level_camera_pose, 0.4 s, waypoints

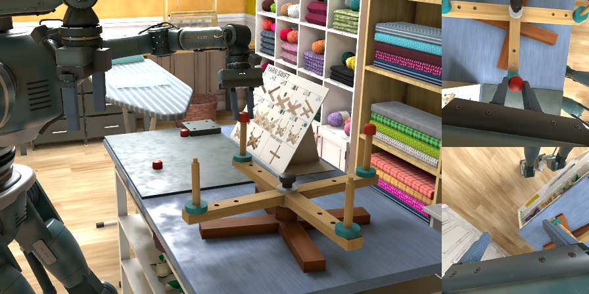R -231 273 969, 0 100 0, 17 0 99, 110. L 59 416 1458, 9 94 -33, -97 0 -25, 29. Base. Camera 634, 0 33 95, 100 0 0
R442568492500600500517500599110 L515604615509594467403500475029 B500500500

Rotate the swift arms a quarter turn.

R442569492500600500517500599110 L527604619510594467403501474000
